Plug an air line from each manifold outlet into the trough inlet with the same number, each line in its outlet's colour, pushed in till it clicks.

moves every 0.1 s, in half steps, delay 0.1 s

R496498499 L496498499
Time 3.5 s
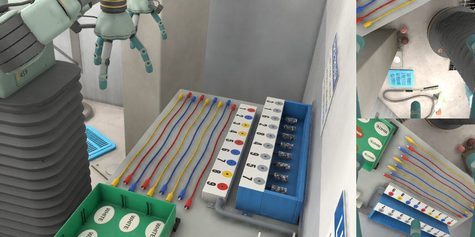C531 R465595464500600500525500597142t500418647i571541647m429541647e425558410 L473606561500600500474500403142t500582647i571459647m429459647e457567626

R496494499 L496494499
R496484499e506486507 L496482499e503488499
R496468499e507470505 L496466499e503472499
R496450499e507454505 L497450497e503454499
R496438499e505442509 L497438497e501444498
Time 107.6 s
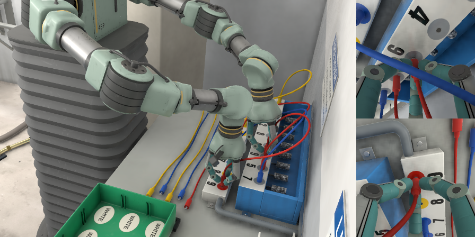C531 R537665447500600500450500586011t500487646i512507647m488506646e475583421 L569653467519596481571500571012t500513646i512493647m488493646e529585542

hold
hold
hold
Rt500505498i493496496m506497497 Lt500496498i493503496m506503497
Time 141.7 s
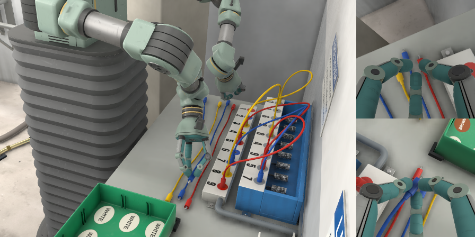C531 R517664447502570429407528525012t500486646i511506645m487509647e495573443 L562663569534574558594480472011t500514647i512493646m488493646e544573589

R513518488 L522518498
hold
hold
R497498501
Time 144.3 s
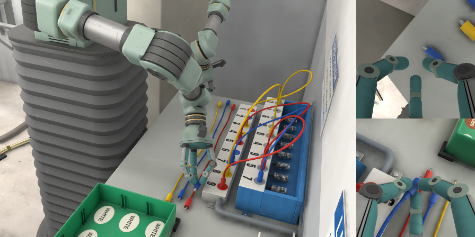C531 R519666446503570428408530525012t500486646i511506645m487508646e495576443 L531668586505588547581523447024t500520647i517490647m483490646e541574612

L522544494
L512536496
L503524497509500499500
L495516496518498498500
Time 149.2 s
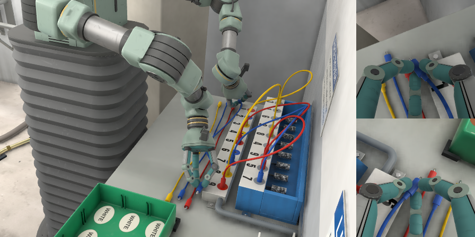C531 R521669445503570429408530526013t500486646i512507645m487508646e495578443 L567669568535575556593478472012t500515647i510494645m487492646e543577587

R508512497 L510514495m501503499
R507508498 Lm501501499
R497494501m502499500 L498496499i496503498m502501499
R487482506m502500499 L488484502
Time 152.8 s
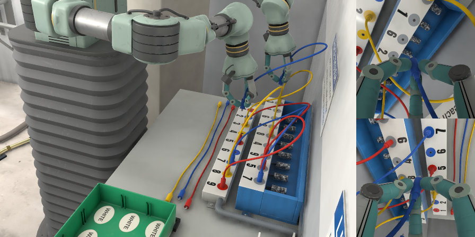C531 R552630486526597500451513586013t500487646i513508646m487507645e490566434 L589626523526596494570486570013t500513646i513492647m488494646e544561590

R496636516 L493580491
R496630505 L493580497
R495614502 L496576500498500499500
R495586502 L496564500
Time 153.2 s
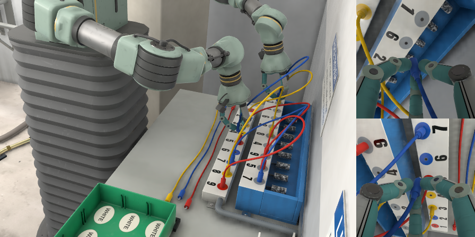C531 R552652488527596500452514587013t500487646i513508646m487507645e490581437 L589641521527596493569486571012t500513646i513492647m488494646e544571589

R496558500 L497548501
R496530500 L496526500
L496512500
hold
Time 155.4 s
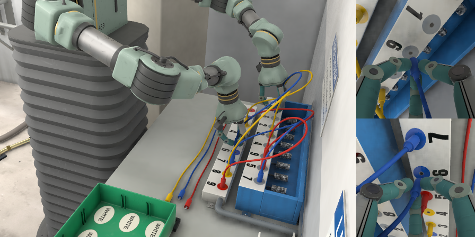C531 R552663488527596500452514587013t500487646i513508646m487507645e489588438 L589649521527596488569489572012t500513646i514493647m488494646e543578591

R498516499499500502500 L499514502497500503500i497502499
R498508499500500511500 L500508500505500510500
R500502500501500520500 L501502498512500520500
R502498501499500530500 L503500499517500528500
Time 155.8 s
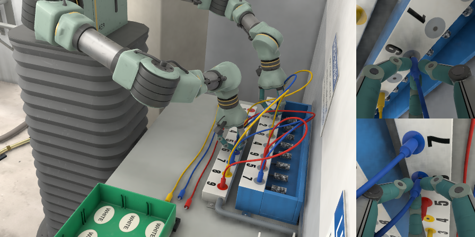C531 R552666488524597500451512586012t500487646i513508646m487507645e490589440 L589652521523596488569492572012t500513646i514493647m488494646e543579588

R504498501499500534500 L502500501519502533500
R504496501500500532500 L502498501517502533500
R501496503501500526500 L498496499513502527500
R499496502500500515500 L498496499509500516500
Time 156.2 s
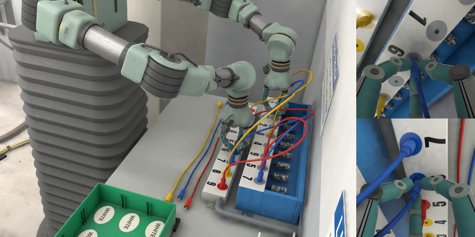C531 R552666488505600500450503587012t500487646i513508646m487507645e495587448 L590653521505600498571498571011t500513646i513493647m488494646e542577574

Li498500499m501502500
R496496500 L495496502
hold
hold
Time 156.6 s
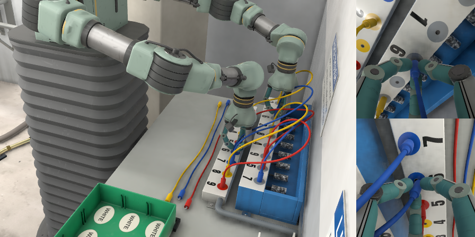C531 R552666488500600500450500587012t500487646i513508646m487507645e496587449 L590652521499600501571500571012t500513646i512493647m487494647e542577571

hold
hold
hold
L493496502
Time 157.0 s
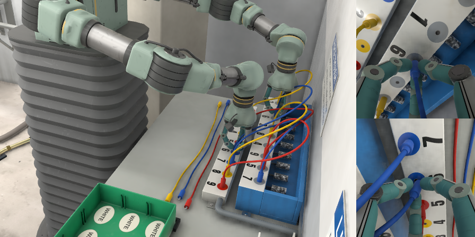C531 R552666488500600500450500587012t500487646i513508646m487507645e496587449 L590652521500600501570500571012t500513646i512493647m487494647e542577571

hold
Li499501499m503501498
hold
hold
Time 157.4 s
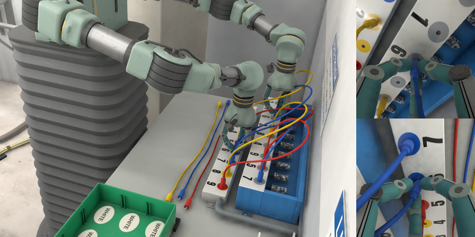C531 R552666488501600500450500587012t500487646i513508646m487507645e496587449 L589652521500600501571500571012t500513646i513493647m488494646e542577571

Li498502499m503502498
Lt500493497i491505496m509506495
Lt500488494i484509491m516510490
Lt500485492i481510488m519511487
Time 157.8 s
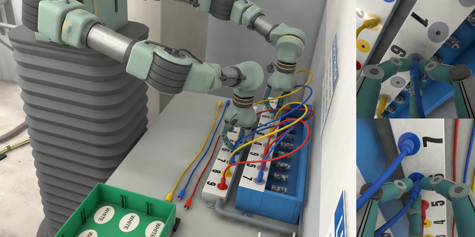C531 R552666488501600500450500587012t500487646i513508646m487507645e496587449 L590652521500600501570500571010t500512645i512494646m488495646e542577571

L495498502
hold
L493500502
L493504502
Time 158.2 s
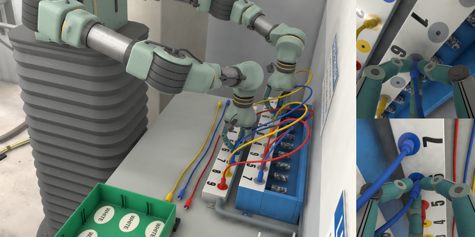C531 R552666488501600500450500587012t500487646i513508646m487507645e496587449 L589653521500600501570500571008t500511645i511494646m489495645e542577571

L493512502
L495520502t500485492i481511488m520510487
L495528502t500483490i479513485m522512485
L492534503t500481488i476514482m525513482
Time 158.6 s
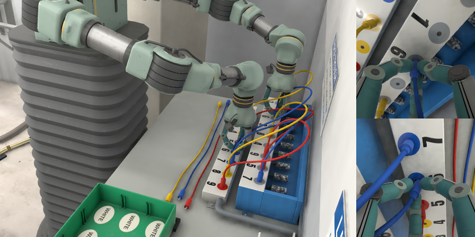C531 R552666488501600500450500587012t500487646i513508646m487507645e496587449 L589654521500600500570500571008t500511645i511494646m489495645e541579571

L492540503t500481488i475514481m526514481
L494538504i474515480m526513481
L492534503
L492524503
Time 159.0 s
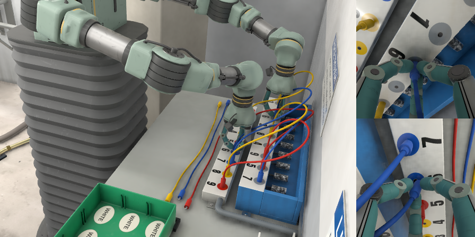C531 R552666488501600500450500587012t500487646i513508646m487507645e496587450 L590656521501600500570499571007t500510644i511494644m489496644e541580570

L492514503
L492504503
L492496503
L491494505
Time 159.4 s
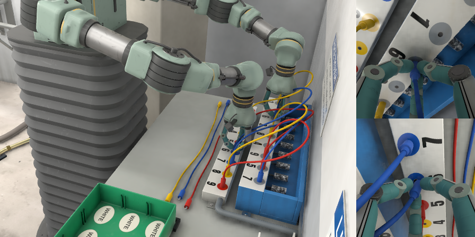C531 R552666488500600500450500587012t500487646i513508646m487507645e496587450 L590655521500600500570500571007t500511644i511494645m489496644e541579570

R496494500500500500500
hold
hold
hold
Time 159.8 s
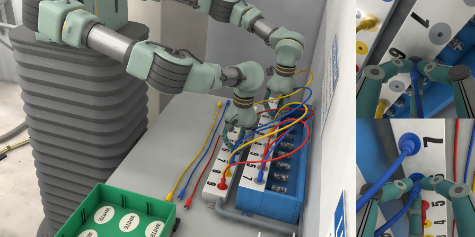C531 R552666488500600500450500587012t500487646i513508646m487507645e496586449 L589655521500600501571500571007t500511644i510494645m488496645e542579571

R497492501
R497486501
R497480501
R496480500
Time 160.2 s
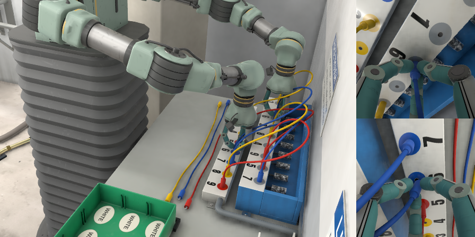C531 R552664488500600500450500587012t500487646i513508646m487507645e496585449 L589655521500600501571500571007t500511644i510494645m488496645e542579571

R496484500
hold
hold
hold
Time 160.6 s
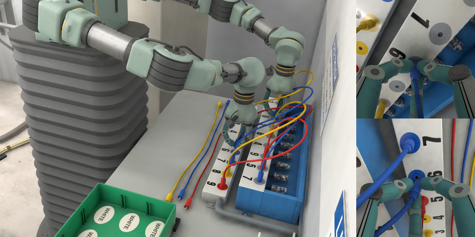C531 R552663488500600500450500587012t500487646i513508646m487507645e496584448 L589655521500600500571500571007t500511644i510494645m488496645e541579571

hold
hold
hold
R495496502
hold
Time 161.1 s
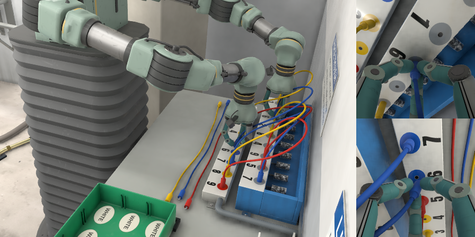C531 R552663488500600500450500587012t500487646i513508646m487507645e496584448 L589655521500600500571500571007t500511644i510494645m488496645e541579571

hold
hold
R496498500495500491500
R496500500489500483500
R495504502484500474500
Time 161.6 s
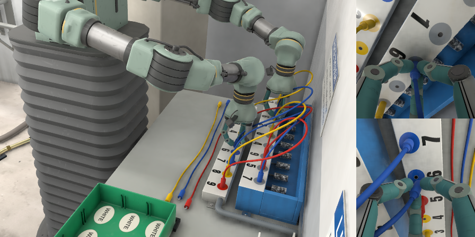C531 R552663488502600499450502587012t500487646i513508646m487507645e495584448 L589655521500600500571500571007t500511644i510494645m488496645e542579571

R495508502483500472500
R495512502489500479500
R495514502
R497510501501500498500
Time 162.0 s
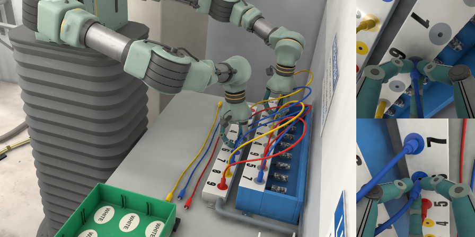C531 R552665488517598490451517586012t500487646i513508646m487507645e494586446 L589655521500600500571500571007t500511644i510494645m488496645e541579571

R497506501502500505500
R498502499508500514500
R497500501512500524500
R498498499514500525500
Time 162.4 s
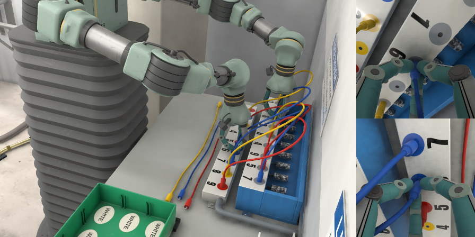C531 R552667488512599493451512586012t500487646i513508646m487507645e495586447 L589655521500600500571500571007t500511644i510494645m488496645e541579571

R497496501513500522500
hold
R497496503504500506500
hold
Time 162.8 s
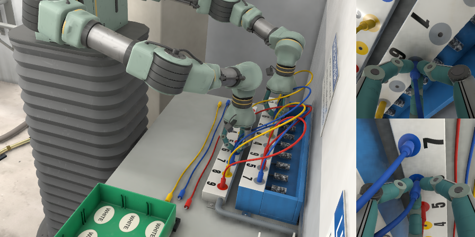C531 R552667488501600499450501587012t500487646i513508646m487507645e496587449 L589655521500600500571500571007t500511644i510494645m488496645e542579571

hold
hold
R498494499
R501490498
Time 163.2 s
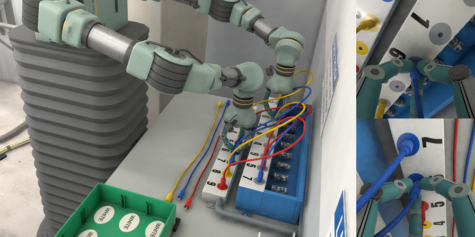C531 R552667488500600500450500587012t500487646i513508646m487507645e496587449 L589655521500600500571500571007t500511644i510494645m488496645e542579571

R501488496
R504490495 Lt500481489i475515481m528513480
hold
hold
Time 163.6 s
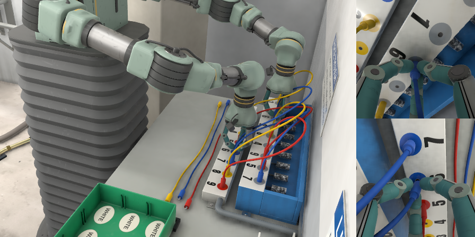C531 R553666487500600500450500587012t500487646i513508646m487507645e496586450 L589655521500600500571500571007t500511645i510494645m488496645e542579571

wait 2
R497498501
R497502501
R497506503
R495506502
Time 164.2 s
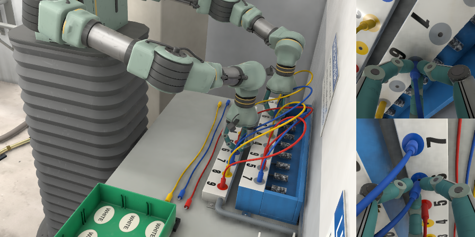C531 R553666487500600500450500587012t500487646i513508646m487507645e496586450 L589655521500600500571500571008t500511645i510495645m488496645e542579571

R492504503
R492500503
R490500505
R490498505
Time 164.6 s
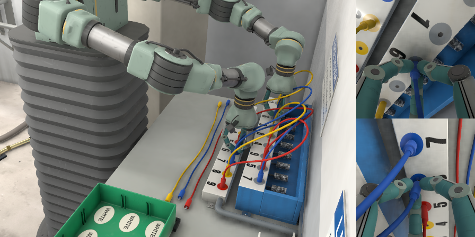C531 R553667487500600500450500587012t500487646i513508646m487507645e496587450 L589655521500600500571500571008t500511645i510495645m488496645e541579571

hold
hold
hold
hold
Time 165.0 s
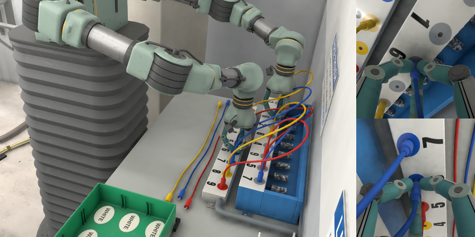C531 R552667488500600500450500587012t500487646i513508646m487507645e496587450 L589655521500600500571500571008t500511645i510495645m488496645e542579571

hold
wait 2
Rt500503499i497498499m504498499
Rt500506497i492495496m508495496
R497498501t500510495i488493493m513493493
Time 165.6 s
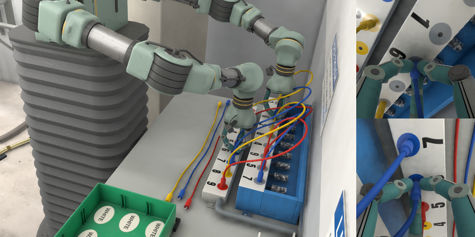C531 R552667488500600500450500587010t500487646i512507645m488506645e496587450 L589655521500600500571500571008t500511645i510495645m488496645e542579571

Rt500513494i485491491m516491491
R497498503t500515493i483490489m518490489
R495500502t500514492
R495502502t500514492i483490489m518490488
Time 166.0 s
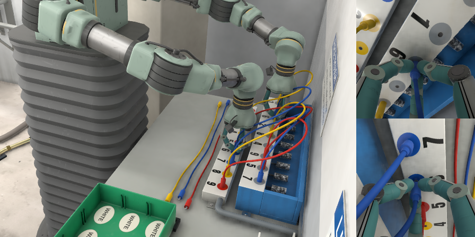C531 R552667488500600500450500587008t500489645i511506645m489506645e496587450 L589655521500600500571500571008t500511645i510495645m488496645e542579571

R495508502t500515491i482489488m520489487
R495516502t500517490i479488486m522488485
R495526502t500519488i477487483m524486482
R493534502t500520488i476486482m525485481
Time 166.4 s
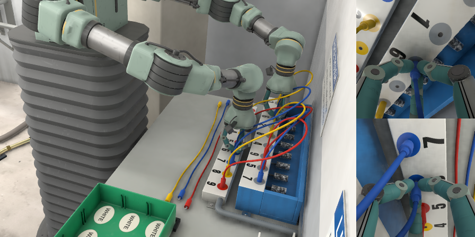C531 R552668488501600500450501587007t500489645i510506644m489506645e496588450 L589655521500600500571500571008t500511645i510495645m488496645e541579571

R493540502501498503500
R493542502m525486482
R493542502
R493534502
